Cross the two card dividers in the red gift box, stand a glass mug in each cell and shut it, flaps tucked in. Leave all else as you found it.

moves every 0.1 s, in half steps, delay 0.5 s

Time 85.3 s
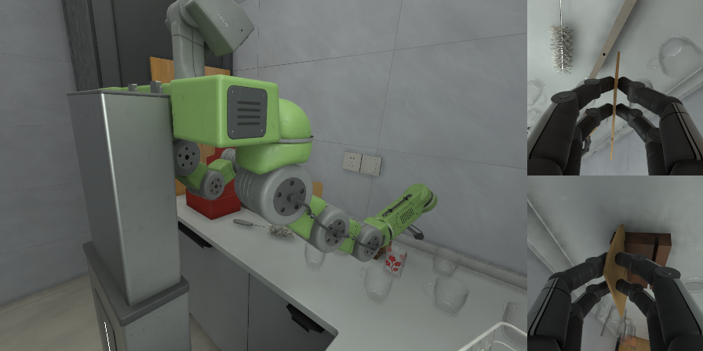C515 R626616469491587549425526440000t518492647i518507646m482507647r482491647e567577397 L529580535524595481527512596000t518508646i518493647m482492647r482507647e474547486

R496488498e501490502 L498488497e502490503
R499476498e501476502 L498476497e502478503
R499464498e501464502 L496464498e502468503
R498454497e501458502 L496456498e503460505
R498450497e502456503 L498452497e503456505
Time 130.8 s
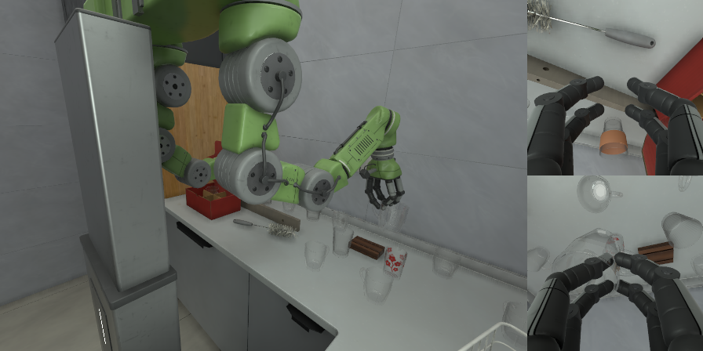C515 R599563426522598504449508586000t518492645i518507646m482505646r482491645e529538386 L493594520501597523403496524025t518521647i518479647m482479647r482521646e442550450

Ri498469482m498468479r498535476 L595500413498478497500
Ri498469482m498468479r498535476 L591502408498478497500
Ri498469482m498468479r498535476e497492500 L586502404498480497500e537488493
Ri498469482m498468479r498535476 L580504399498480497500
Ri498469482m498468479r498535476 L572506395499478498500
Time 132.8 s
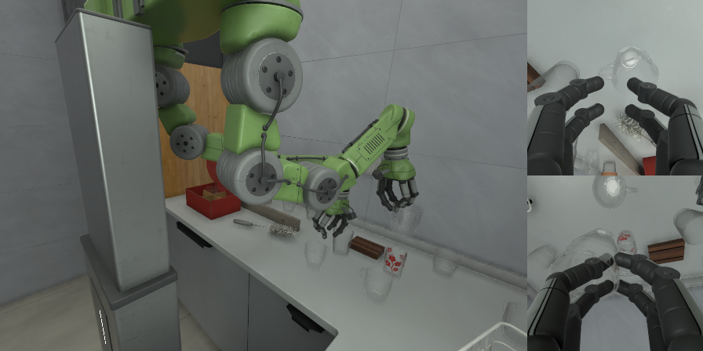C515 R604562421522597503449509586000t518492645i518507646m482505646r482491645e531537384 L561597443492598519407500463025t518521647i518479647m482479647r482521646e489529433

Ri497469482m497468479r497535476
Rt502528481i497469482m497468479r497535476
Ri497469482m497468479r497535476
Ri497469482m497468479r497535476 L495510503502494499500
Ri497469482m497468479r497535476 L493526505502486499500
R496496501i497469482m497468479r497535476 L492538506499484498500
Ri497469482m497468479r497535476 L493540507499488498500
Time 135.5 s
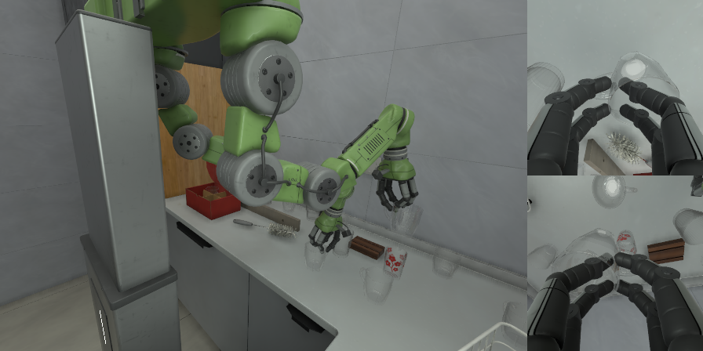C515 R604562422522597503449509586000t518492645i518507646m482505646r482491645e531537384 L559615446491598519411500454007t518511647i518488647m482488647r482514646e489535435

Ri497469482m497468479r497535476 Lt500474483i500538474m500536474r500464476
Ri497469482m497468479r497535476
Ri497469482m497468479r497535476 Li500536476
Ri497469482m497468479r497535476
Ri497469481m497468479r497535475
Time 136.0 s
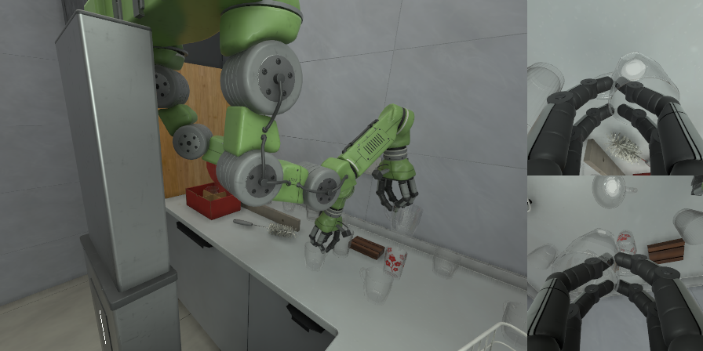C515 R604562422522597503449509586000t518492645i518507646m482505646r482491645e531537384 L559615446491598518411500454000t518507647i518491646m482493646r482510646e489535435

Ri497469481m497468479r497535475
Ri497469482m497468480r497535476
Ri497469482m497468480r497535476 L496486501
Ri497469482m497468479r497535476 L496468501
Ri497469482m497468479r497535476 L498450501
Ri497469482m497468479r497535476 L497438500t502474483i500534477m500534477r500467478
Ri497469482m497468479r497535476 L496422498
Ri497469482m497468479r497535476 L496404498
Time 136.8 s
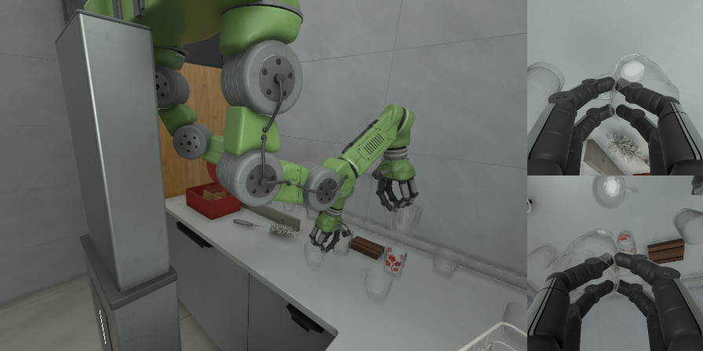C515 R604562422522597503449509586000t518492645i518507646m482506646r482491645e531537384 L559615446490598518411500454000t517506646i518492646m482493646r482509645e490535435

R486498508i497469482m497468479r497535476 L487396512501506502500
R470502519i497469482m497468479r497535476 L469402529500518503500
R448506534499500498500i497469482m497468479r497535476 L448430554500532503500
R431510544i497469482m497468479r497535476 L429466575500544503500
R417512556499500498500i497469482m497468479r497535476 L415490588501552504500e427544528
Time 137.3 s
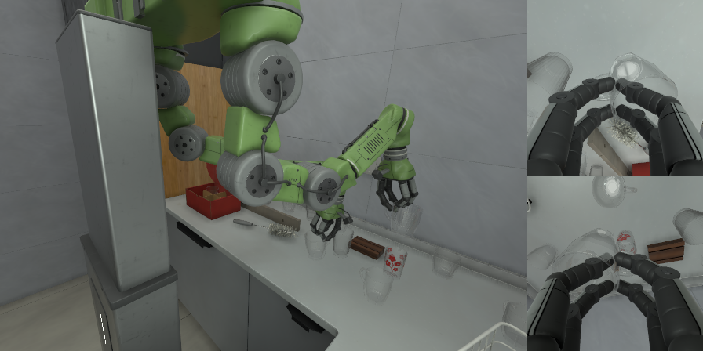C515 R604562422522597503449509586000t518492645i518507646m482506646r482491645e531537384 L559601446491598519411501454000t517507646i518493645m482494645r482509645e487532435

R408516563i497469482m497468479r497535476 L413496589501554504500
R404518566497500500500i497469482m497468479r497535476 L416498589502554506500
R406518565i497469482m497468479r497535476 L419498587502554506500
R404518566i497469482m497468479r497535476 L418498585501554504500
R404518566500500500500i497469482m497468479r497535476 L417498586501552504500
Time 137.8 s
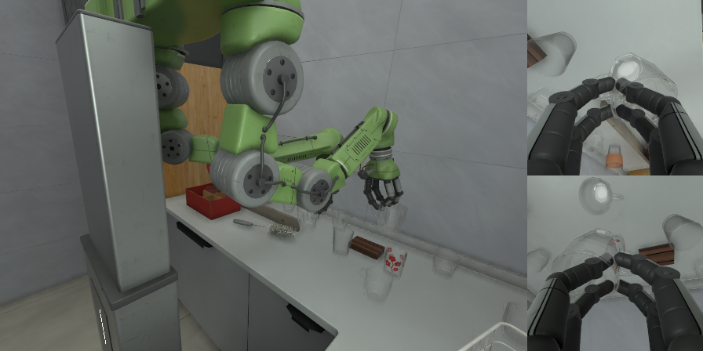C515 R595564428523597503449509586000t518492645i518507646m482506646r482491645e525538385 L549581457495598520403500475000t517507646i518493645m482494645r482509645e475530438

R404518566i497469482m497468479r497535476 L416498589502552503500t501473482i499534478m499533478
R404518566498498501500i497469482m497468479r497535476 L418498588502552503500
R403518567i497469482m497468479r497535476 L418498585503554505500
R404518566499500498500i497469482m497468479r497535476 L420498584505552504500
R406518565i497469482m497468479r497535476 L427496577504548502500
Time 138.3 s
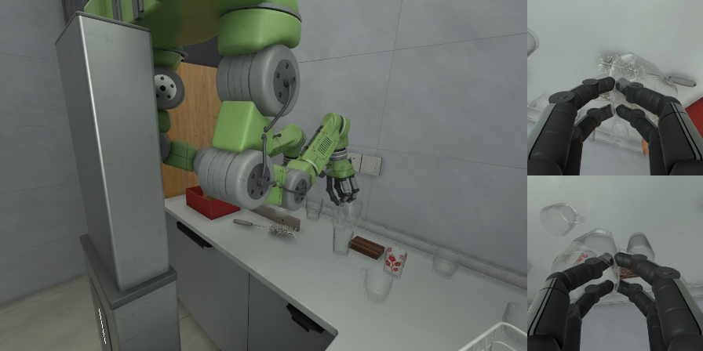C515 R569569446524597501450511586000t518492645i518507646m482506646r482491645e514540387 L527580481503598521403498526000t517507646i518493645m482494645r482509645e455541444

R408516563i497469482m497468479r497535476 L438496564502540503500
R416514558i497469482m497468479r497535476 L452496549502532503500
R429514548500498500500i497469482m497468479r497535476 L467498533504522502500
R445510537i497469482m497468479r497535476 L481498518503512500500
R460504523i497469482m497468479r497535476 L493496505501504502500
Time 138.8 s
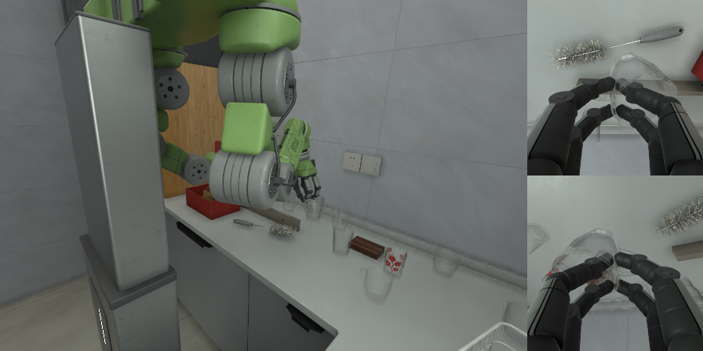C515 R543575465525597500450513585000t518492645i518507646m482506646r482491645e508538394 L505580505511598519428495569000t517507646i518493645m482494645r482509645e443547447

R477500512i497469482m497468479r497535476
Ri497469482m497468479r497535476
Ri497469482m497468479r497535476
Ri497469482m497468479r497535476
R500498497i497469482m497468479r497535476
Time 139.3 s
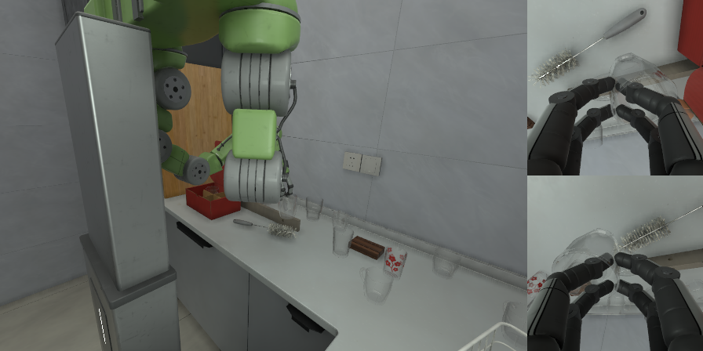C515 R522579480526597499449515585000t518492645i518507646m482506646r482491645e502535405 L494580518515597516448494585000t517507646i518493645m482494645r482509645e441548450

Ri497469482m497468479r497535476
Ri497469482m497468479r497535476 Lt502472481i499534478m499533479r499467478
R502498496i497469482m497468479r497535476 L501498494
Ri497469482m497468479r497535476
R501498494i497469482m497468479r497535476
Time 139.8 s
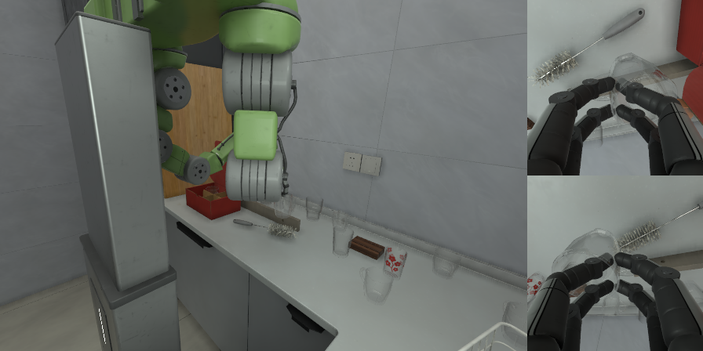C515 R519580482525597499449514585000t518492645i518507646m482506646r482491645e501534406 L494580518514598517448493585000t517507646i518493645m482494645r482509645e441548450

Ri497469482m497468479r497535476 L500496497
Ri497469482m497468479r497535476
Ri497469482m497468479r497535476
Ri497469482m497468479r497535476 B500505503
Ri497469482m497468479r497535476 Li499534479m499533479r499467478 B501514508
Ri497469482m497468479r497535476 Li499534479m499532479r499467478 B501525512
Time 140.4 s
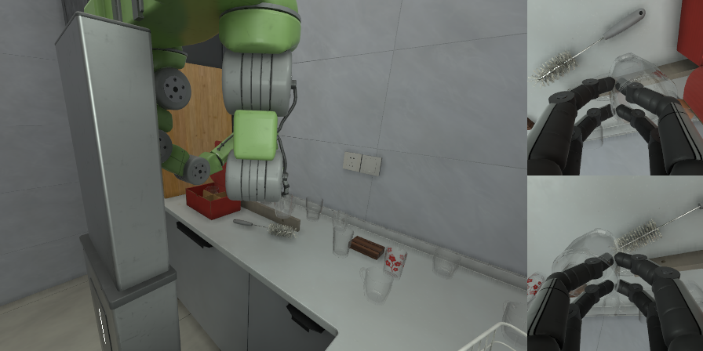C515 R519580481525597499449514585000t518492645i518507646m482506646r482491645e501535406 L494580517514598517448493585000t517507646i518493645m482494645r482509645e441548450

Ri497469482m497468479r497535476 Li499534478m499532479r499467478 B501533516
Ri497469482m497468479r497535476 Li499534478m499533479r499467478 B501541520
Ri497469482m497468479r497535476 Li499534478m499533479r499467478 B501547523
Ri497469482m497468479r497535476 Li499534478m499532479r499467478 B501552526
Ri497469482m497468479r497535476 Li499534478m499532479r499467478 B501555528
Ri497469482m497468479r497535476 Li499534478m499532479r499467478 B501557529
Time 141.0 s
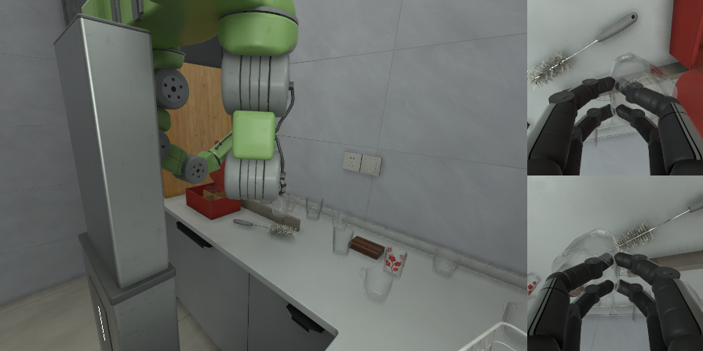C515 R515580486525597500447513584000t518492645i518507646m482506646r482491645e497535411 L489579521513598517447492584000t517507646i518493646m482494645r482509645e436548454

Ri497469482m497468479r497535476 Li499534478m499532479r499467478 B501557529
Ri497469482m497468479r497535476 Li499534478m499532479r499467478 B501556528
Ri497469482m497468479r497535476 Li499534478m499532479r499467478 B501555527
Ri497469482m497468479r497535476 Li499534478m499532479r499467478 B501551525
Ri497469482m497468479r497535476 Li499534478m499532479r499467478 B501546523
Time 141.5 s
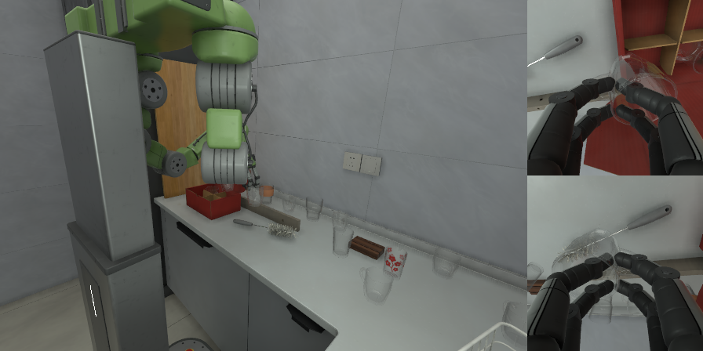C515 R486580510525597502440514579000t518492645i518507646m482506646r482491645e476535433 L456580544512598518439493579000t517507646i518493646m482494645r482509645e411548471

Ri497469482m497468479r497535476 Li499534479m499532480r499467478 B501539520
Ri497469482m497468479r497535476 Li499534479m499532480r499467478 B501532516
Ri497469482m497468479r497535476 Li499534479m499532480r499467478 B501523512
Ri497469482m497468479r497535476 Li498534478m498532479r499467477 B501514507
Ri497469482m497468479r497535476 Li498534478m498532479r499467477
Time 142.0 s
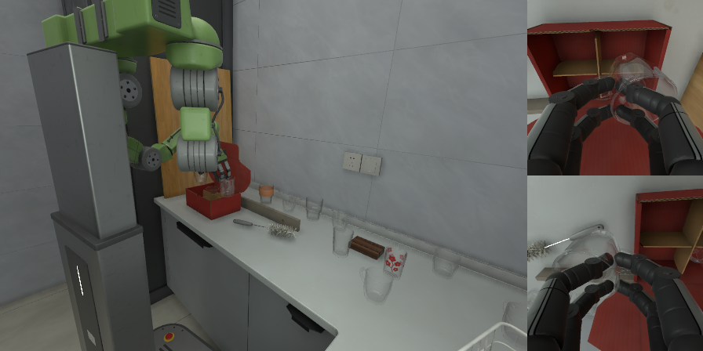C515 R454580533525597504433514573000t518492645i518507646m482506646r482491645e449535457 L421580563511598519432493573000t517507646i518493646m482494645r482509645e381548487

Ri497469482m497468479r497535476 Li498534479m498532480r498467478
Ri497469482m497468479r497535476 Li498534479m498532480r498467478
Ri497469482m497468479r497535476 Li498534479m498532480r498467478
Ri497469482m497468479r497535476 Li498534479m498532480r498467478
Ri497469482m497468479r497535476 Li498534479m498532480r498467478
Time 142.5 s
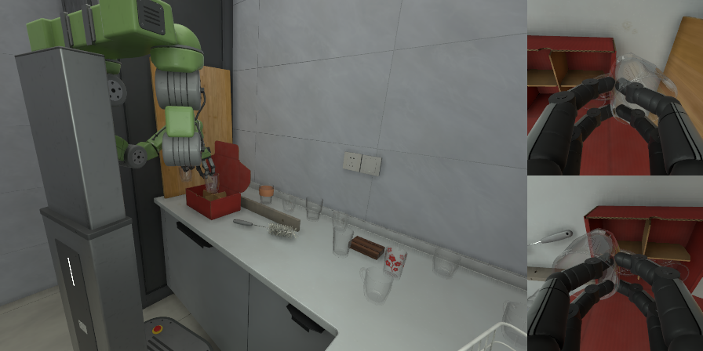C515 R432580545525597506428514568000t518492645i518507646m482506646r482491645e434535467 L397580573510598520428493569000t517507646i518493646m482494645r482509645e365548494

Ri497469482m497468479r497535476 Li498534479m498532480r498467478
Ri497469482m497468479r497535476 Li498534479m498532480r498467478
Ri497469482m497468479r497535476 Li498534479m498532480r498467478
Ri497469482m497468479r497535476 Li498534479m498532480r498467478
R503496500i497469482m497468479r497535476 Li498533479m498532480r498467478
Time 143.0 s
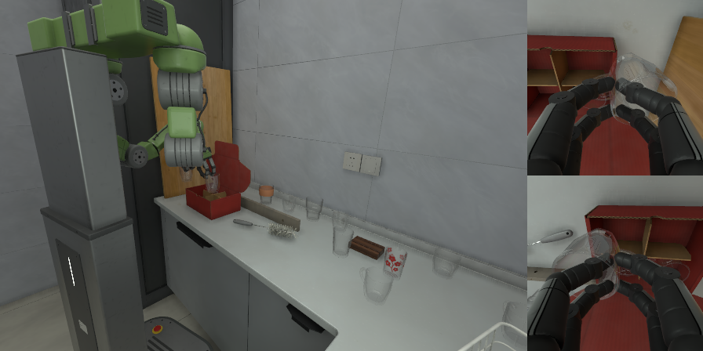C515 R432580545524597506428513568000t518492645i518507646m482506646r482491645e434535468 L398580573509598520427493568000t517507646i518493646m482494645r482509645e365548495

R513498518i497469482m497468479r497535476 Li498533479m498532480r498467478
R526498536i497469482m497468479r497535476 Lt502472480i498534479m498532480r498467478
R534498552i497469482m497468479r497535476 Li498534479m498532480r498467478
R539496558i496469482m497468479r497535476 Li498534479m498532480r498467478
R536496550i496469482m497468479r497535476 Li498534479m498532480r498467478
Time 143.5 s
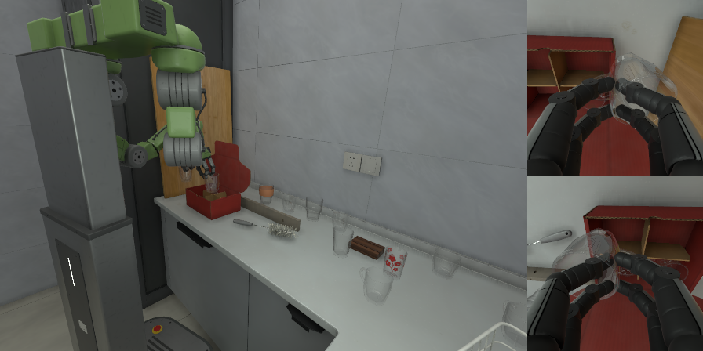C515 R432580545524597506428514568000t518492645i518507646m482506646r482491645e434535468 L397580573509598520427493568000t517507646i518493646m482494645r482509645e364548495

R526496533i496469482m497468479r497535476 Li498533479m498532480r498467478
R512496513i496469482m497468479r497535476 Li498533479m498532480r498467478
Ri496469482m497468479r497535476 Li498533479m498532480r498467478
Ri496469482m497468479r497535476 Li498534479m498532480r498467478
Ri496469482m497468479r497535476 Li498533479m498532480r498467478
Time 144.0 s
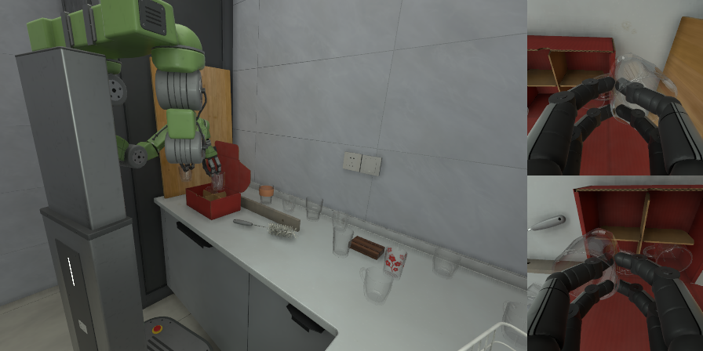C515 R438580556524597505428514568000t518492645i518507646m482506646r482491645e435532477 L397580574509598520427493568000t518507646i518493646m482494645r482508645e364548495

Ri496469482m497468479r497535476 Li498533479m498532480r498467478
Ri496469482m497468479r497535476 Li498533479m498532480r498467478
Ri496469482m497468479r497535476 Li498533479m498532480r498467478
R499496498i496469482m497468479r497535476 Li498533479m498532480r498467478
Ri496469482m497468479r497535476 Li498533479m498532480r498467478
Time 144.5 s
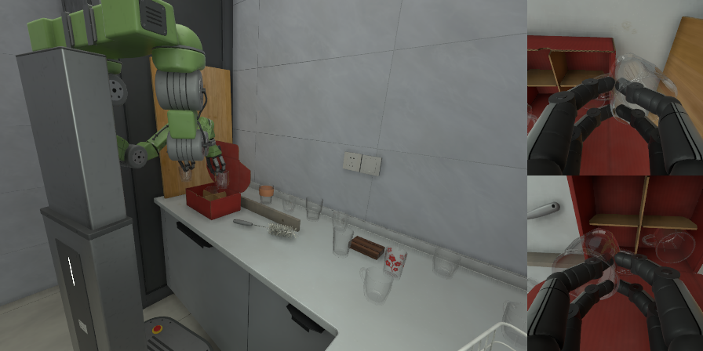C515 R442580561524597506428514568000t518492645i518507646m482506646r482491645e436530481 L397580573509598520427493568000t518507646i518492646m482494645r482508645e364548494

Ri496469482m497468479r497535476 Li498533479m498532480r498467478
Ri496469482m497468479r497535476 Li498533479m498532480r498467478
Ri496469482m497468479r497535476 Li498533479m498532480r498467478
R510506503500502503500i496469482m497468479r497535476 Li498533479m498532480r498467478
R522518514501502504500i496469482m497468479r497535476 Li498533479m498532480r498467478
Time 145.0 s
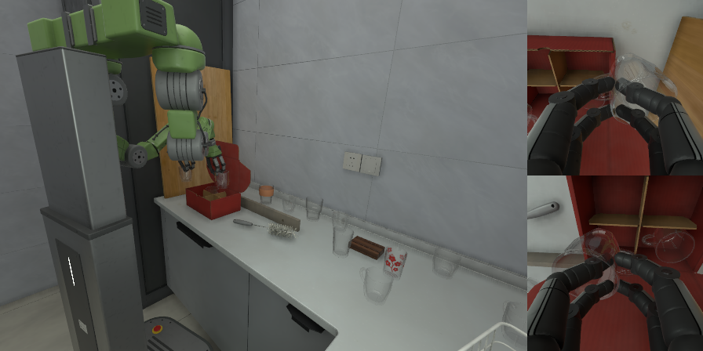C515 R442580562524597506428514568000t518492645i518507646m482506646r482491645e436530482 L397580574509598520427493568000t518507646i518492646m482494645r482508645e364548495

R527530520502502506500t502528480i496469482m497468478r497535476 Li498533479m498532480r498467478
R526540519503504505500i496469482m497467478r497535476 Li498533479m498532480r498467478
R518546512i496469482m497468479r497535476 Lt502471480i498533479m498532480r498467478
R507548503i496469482m497468479r497535476 Li498533479m498532481r498467478
R500552497i496469482m497467479r497535476 Li498533479m498532481r498467478
R499556496i496469482m497467479r497535476 Li498533479m498532480r498467478
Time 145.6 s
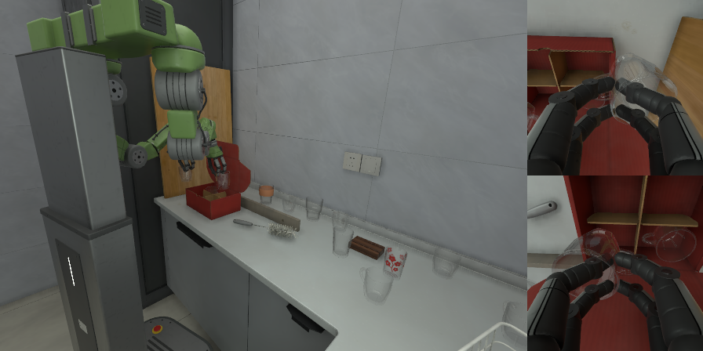C515 R443582563523597506429512569000t518492645i518507646m482506646r482491645e437530483 L397580573509598520427493568000t518507646i518492646m482494645r482508645e364548495

R499560496i496469482m497467479r497535476 Li498533479m498532480r498467478
R500562497i496469482m497467479r497535476 Li498533479m498532480r498467478
R500550497i496469482m497467479r497535476 Li498533479m498532480r498467478
R500536497i496469482m497467478r497535476 Li498533479m498532480r498467478
R500524497i496469482m497467478r497535476 Li498533479m498532480r498467478
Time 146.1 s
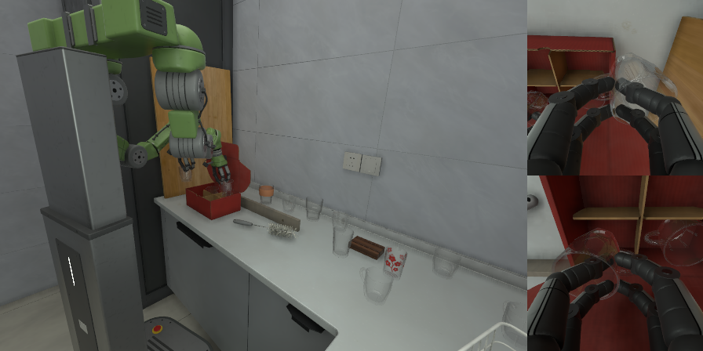C515 R447596567521598506430510570000t518492645i518507646m482506646r482491645e439534485 L397580574509598520427493568000t518507646i518492646m482494646r482508645e364548494

R499518496t502527482i497470483m497469480r498534478 Li498533479m498532480r498467478
R499512496t501514493i498485493m498484492r498518491 Li498533479m498532480r498467478
Rt500499500i500499500m500499500r500501500 Li498533479m498532480r498467478
R500498497i500501500m500501500r500499500 Li498533479m498532480r498467478
Rt500499500i500501500m500501500r500499500 Li498533479m498532480r498467478
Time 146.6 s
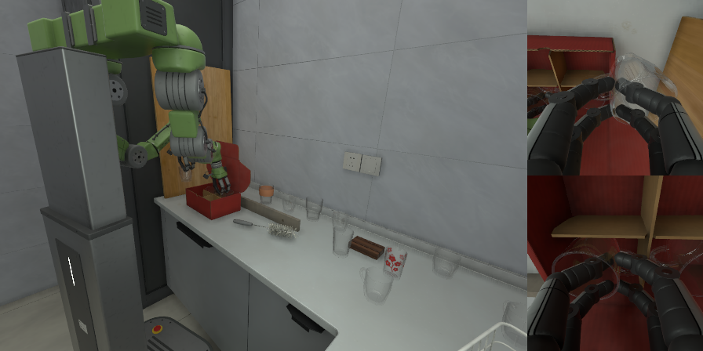C515 R447611567521598507430510570000t518492645i518507646m482506646r482491645e439538486 L397580574509598520427493568000t518507646i518492646m482494646r482508645e364548495

Rt500499499i500502499m500502499r500499499 Li498533479m498532480r498467478
Rt500498499i500503499m500503499r500498499 Li498533479m498532480r498467478
Ri500503500 Li498533479m498532480r498467478
Rr500498500 Li498533479m498532480r498467478
Rt500501500r500499500 Li498533479m498532480r498467477
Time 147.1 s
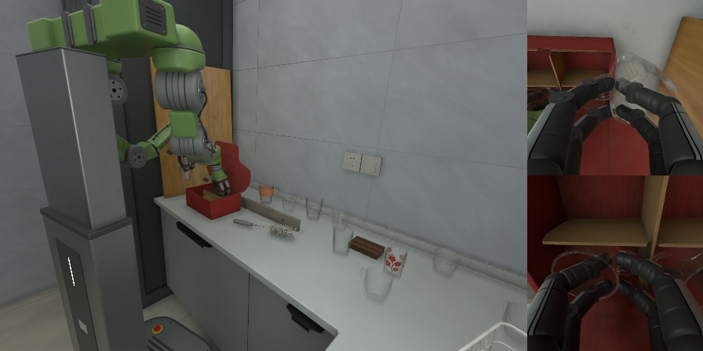C515 R447614567521598507430510570002t518489646i518508646m482507646r482489646e439538486 L397580573509598520427493568000t518507646i518492646m482494646r482508645e364548495

Rt500502500i500500501 Li498533479m498532480r498467477
Rm500500501r500502500 Li498533479m498532480r498467477
Ri500499500 Li498533479m498532480r498467477
Li498533479m498532480r498467477
Li498533479m498532480r498467477
